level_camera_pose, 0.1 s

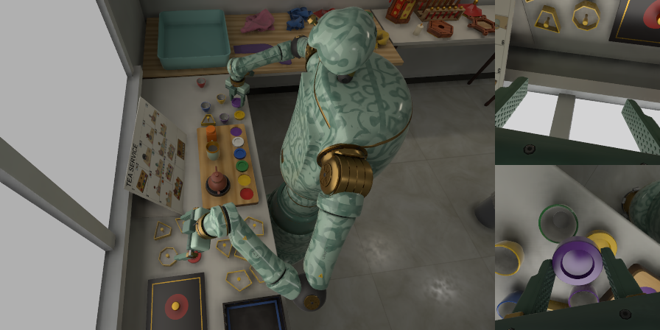R -9 1014 1002, 0 100 1, 82 1 -57, 54. L -161 825 252, -64 77 2, -2 0 -100, 110. Base. Camera 1095, 4 85 53, 100 -4 0
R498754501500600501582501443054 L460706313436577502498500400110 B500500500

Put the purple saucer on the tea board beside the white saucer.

R498755487499600500583501444044
